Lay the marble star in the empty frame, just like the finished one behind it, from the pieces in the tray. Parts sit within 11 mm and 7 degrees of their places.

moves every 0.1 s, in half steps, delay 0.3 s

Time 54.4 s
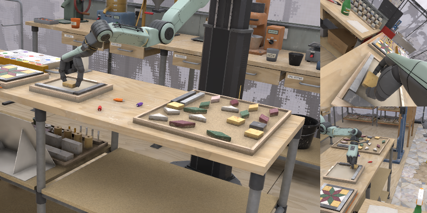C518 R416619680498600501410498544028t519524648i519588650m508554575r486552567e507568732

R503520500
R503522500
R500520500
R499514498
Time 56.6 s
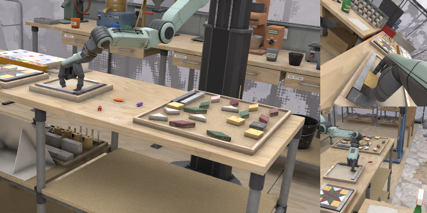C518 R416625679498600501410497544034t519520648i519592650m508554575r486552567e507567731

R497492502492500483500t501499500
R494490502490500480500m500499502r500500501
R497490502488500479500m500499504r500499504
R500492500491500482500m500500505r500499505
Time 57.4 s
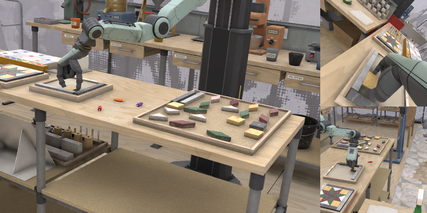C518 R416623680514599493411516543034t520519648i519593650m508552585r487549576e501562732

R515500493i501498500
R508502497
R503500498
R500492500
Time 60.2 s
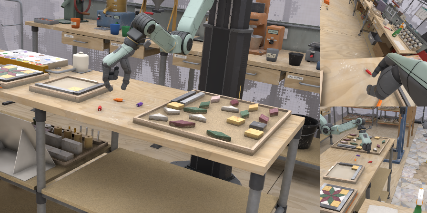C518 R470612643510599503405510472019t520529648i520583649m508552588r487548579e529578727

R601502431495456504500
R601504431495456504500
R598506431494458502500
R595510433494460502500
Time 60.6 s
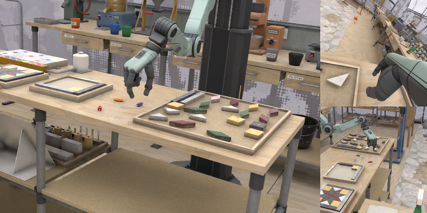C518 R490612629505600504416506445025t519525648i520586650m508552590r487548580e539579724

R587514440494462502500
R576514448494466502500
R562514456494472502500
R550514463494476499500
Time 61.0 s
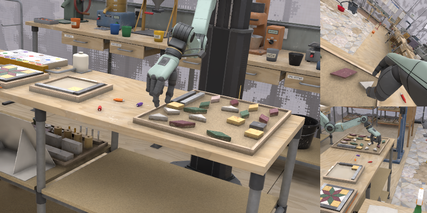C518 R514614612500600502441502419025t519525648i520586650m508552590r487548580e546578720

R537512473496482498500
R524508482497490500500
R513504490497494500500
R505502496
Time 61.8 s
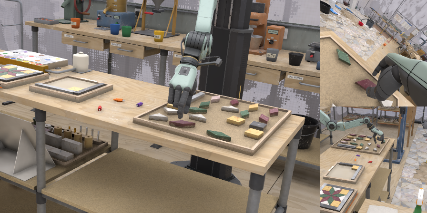C518 R530618601499600497464497407025t519525648i520586650m508552590r487548580e552575716

R500532500
R500528500
R501522502
R500514500
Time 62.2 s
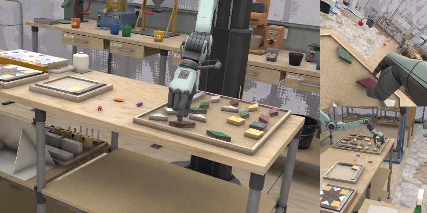C518 R530622601499600497463497407025t519525648i520586650m508552590r487548580e552576716

R500508500
R500504500
hold
hold
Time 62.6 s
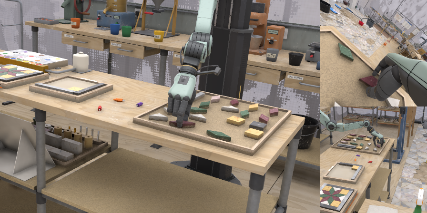C518 R530626601499600497463497407025t519525648i520586650m508552590r487548580e552576717

Rt501501500i500499500
Rt500505500i500496500
Rt501508500i501493500
Rt500510500i501490500
Rt500502500i500497500m500500499r500500499
Rt501508498i501491498m500500497r500500497
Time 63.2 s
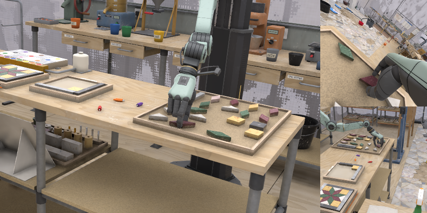C518 R530626601499600497463497407023t519527648i520585650m508552590r487548580e552576717

Rt502516495i503484495m500500496r500500496
Rt502518495i503483495m500500496r500500496
Rt502521495i503481495m500500496r500500496
Rt502520495m500500496r500500497
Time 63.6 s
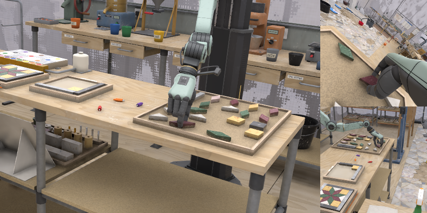C518 R530626601499600497463497407017t519531648i520581650m508552588r487548578e552576717

Rm500500496r500501497
Ri502480494m500500496r500501497
R500496500
R500476500m500500496r500501497
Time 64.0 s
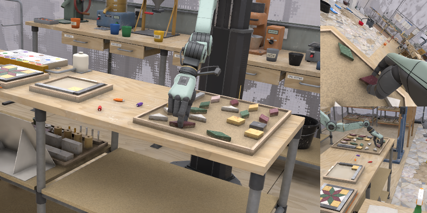C518 R530626601499600497463497407016t520532648i521581650m508552583r487548574e552576717

R495454504
R470446523500506500500
R443452547502514499500m500502498r500501498
R421464564502518499500
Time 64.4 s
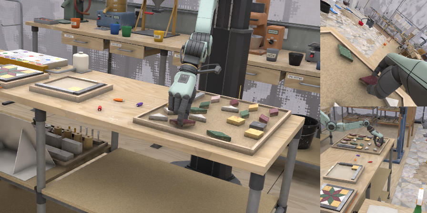C518 R530623601499600497463497407016t520532648i520581650m508552578r486550570e552576717

R408476574500520500500
R403486581500522500500
R403490581502522499500
R405496579503522500500
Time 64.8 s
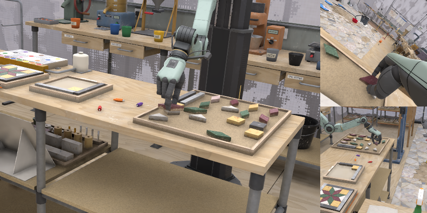C518 R517613612499600497454497411017t520532648i520581650m508554575r486551568e548580721

R403500578503524500500
R402500579503524500500
R402500579501522502500
R403502581501522502500
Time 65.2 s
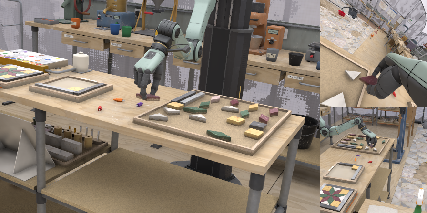C518 R496612629499600497440497420017t520532648i520581650m508554575r486551567e542586731

R403500581500522500500
R405498579500522500500
R405500579503522500500
R403502578501522502500
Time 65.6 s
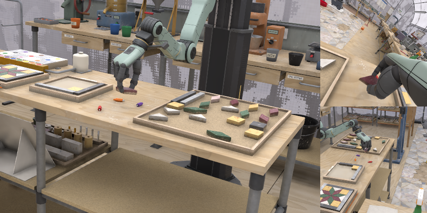C518 R474612647498600497427497432017t520532648i520581650m508554575r486551567e535589739

R405504577501522502500
R407508575501522502500
R408512574501522502500
R417518570501520502500
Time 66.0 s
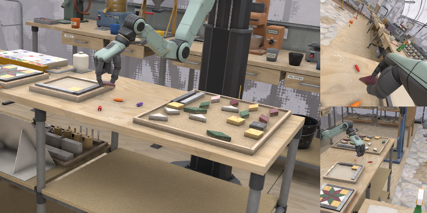C518 R455612662498600498418497443017t520532648i520581650m508554575r486551567e528590745

R427518559501518502500
R440518550500514500500
R452516540500512500500
R464514528501508502500
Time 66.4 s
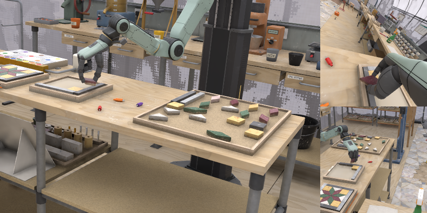C518 R433615680498600499409497459017t520532648i520581650m508554575r486551567e521589750

R475510520501506502500
R486504511
R495502506
hold
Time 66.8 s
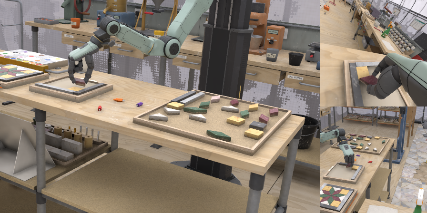C518 R423619688498600499406498466017t520532648i520581650m508554575r486551567e517588753

hold
hold
R500510500500500503500
R501522502
R501524502
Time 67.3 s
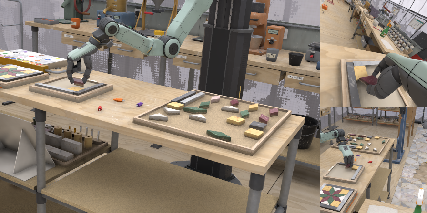C518 R422620690498600499406498467017t520532648i520581650m508554575r486551567e516588754

R500520500
R500516497
R503508495
R503502495
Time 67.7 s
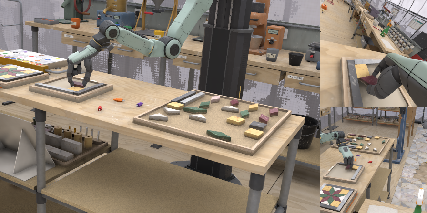C518 R422623690497600499406496467017t520532648i520581650m508554575r486551567e517589754

hold
hold
Rt501515496i502485496r500501500
Rt501505499i501495499r500501500
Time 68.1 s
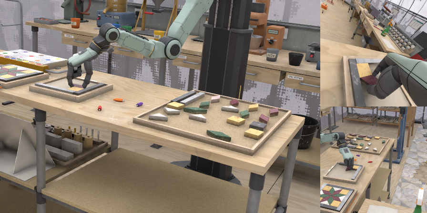C518 R422625689496600499406496467017t520532648i520581650m508554575r486551567e518589754

Rt500499500i500501500r500499500
Rr500499500
Rt500499500
Rt500499500i500501500
Rt500497500i499502500
hold
Ri500501500m500500501r500500501
Rm500499506r500498506
Ri500501500m500498509r500498509
Rm500498509r500498508
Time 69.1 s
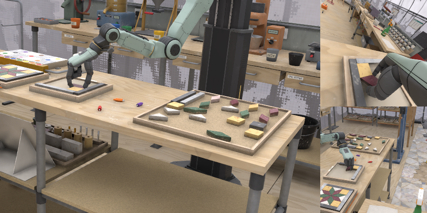C518 R422626689496600499406496467023t519528648i520585650m508554575r486551567e518589754

Rm500498505r500500506
R500492500m500499504
R500482500m500500503r500500502
R500474500r500500501
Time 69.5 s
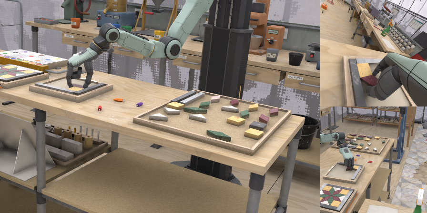C518 R422626689496600499406496467023t519527648i520586650m508552585r487548577e518589754

R500470500m500501502r500500501
R500474500
R499480498m500501501
R499488498m500501501
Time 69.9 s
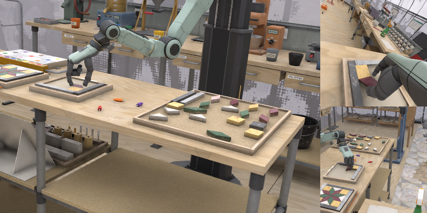C518 R422621689496600499406496467022t519527648i520586650m508551588r487548579e518589754

R500494500
hold
hold
hold
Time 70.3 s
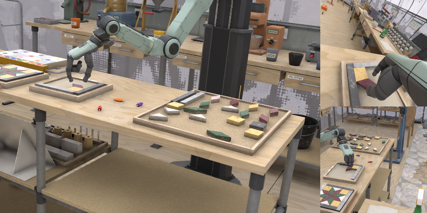C518 R422618689496600499406496467023t519527648i520586650m508552589r487548580e516588753

Rt500495501i500505501m500500505
Rt500483502i502515502m499505524
Rt500472501i505526501m498531550
Rt501470499i509531498m498562551
Rt501477498i507520498m500560532
Rt500486497i506511498m503542509
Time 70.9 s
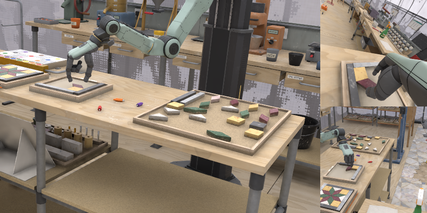C518 R422618689496600499406496467032t519521649i520592651m508552598r487548580e516588753

Ri503505499m502519501
hold
R503498498t500503501i500497500m500497500
R520494490500496500500t500506502i500492501m500491500
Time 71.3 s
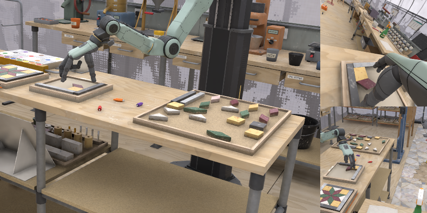C518 R422618689496600499406496467112t520489648i529622650m507617650r487548580e516588753

R540490479500492500500t500510501i500490500m500489499
R560484466500486500500t500511501i500490500m500489500
R575480457500482500500t500510500i500490500m500490500
R589482448502480499500t500509499i500490500m500489500
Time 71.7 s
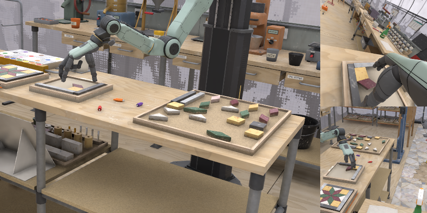C518 R424617688497600499406496466111t519490648i530620650m508620650r487549580e517588753

R598484444502478499500t500509499i500490500m500489500
R601490444500478500500t500509500i500490500m500489500
R603496443499478498500t500510500i500489500m500489500
R603498443500476497500t500511500i500489500m500489500
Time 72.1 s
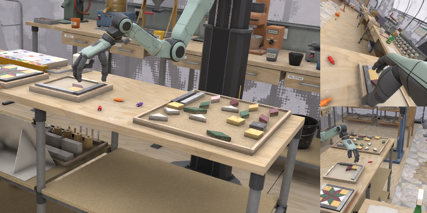C518 R440613679496600499411496455084t519504649i530607650m508606650r487549580e524591752

R601498441500476497500t500510500i500489500m500489500
R600500442499478498500t500510500i500489500m500495500
R601502444499478498500t500510500i500495500m500495500
R601502444500476497500t500499500i500499500m500499500
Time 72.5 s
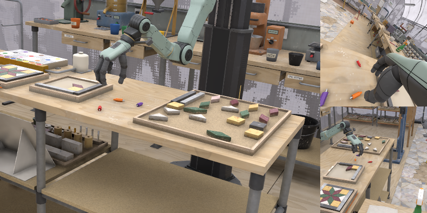C518 R463612666496600498420496440058t519516649i530593650m508592650r487549580e533594750

R601502444500476497500t501503499i500497499m500494499r500500499
R598506444499478498500t500501500i500498500m501499500r500499500
R595512446499478498500t500505500m501499500r500500501
R586514451499480498500t500502500m500499500r500500501
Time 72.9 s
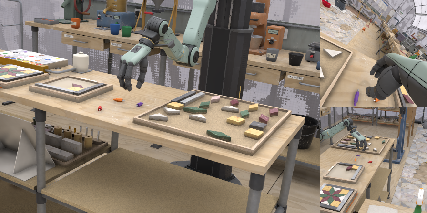C518 R483612655497600498430496428040t519526649i530584650m508585650r487549580e541595747

R575514457499484498500t501509498i500495499m500495499r500501498
R561514465500486500500t500501500i501500500m500500501r500500499
R550514473500488500500i500501500m500502500
R538510480499490498500r500500501
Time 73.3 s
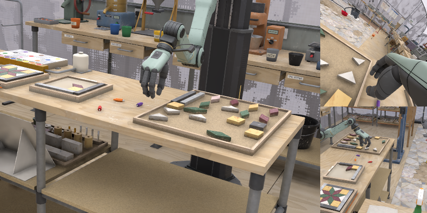C518 R506614641498600498445497417035t520528649i530583650m508582650r487548580e547595743

R526508485499494498500m500501500
R514504492
R505502496
R502500499
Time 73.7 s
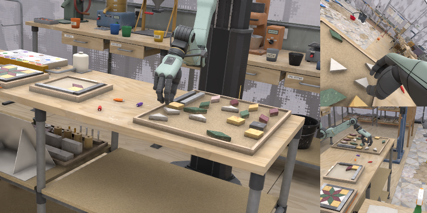C518 R518617635498600498453497412034t520530648i531582650m508582649r487548579e551594741

R500500500500498500500
hold
hold
R500514500
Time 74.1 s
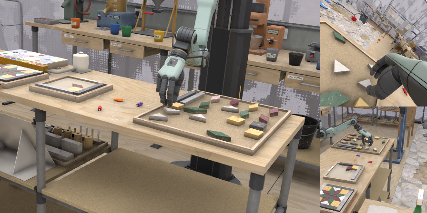C518 R520618634498600497454497411034t520529649i530582650m508583650r486549580e551594741

R501526502
R500532503499500498500
R498528501
R500522500
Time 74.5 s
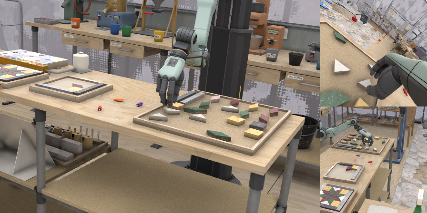C518 R520619633498600497454497411034t520529649i530582650m508583650r486549580e551594741

R500514500
R501508502
R500504500
hold
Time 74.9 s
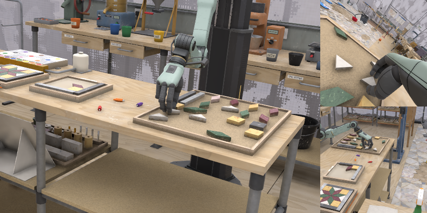C518 R520625634499600497454497411034t520529649i530582650m508583650r486549580e552596743

hold
hold
Rt500503500i500497500m500496500
Rt500507500i500493500m500493500
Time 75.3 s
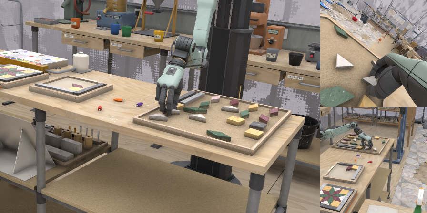C518 R520626634499600497454497411034t520529649i530582650m508583650r486549580e552596744

Rt500510500i500491500m500490500
Rt500504500i500495500m500495500
Rt500503499i500499499m500499499
Rt501511496i499496498m499496497r500500497
Rt502519494i499492497m499492496
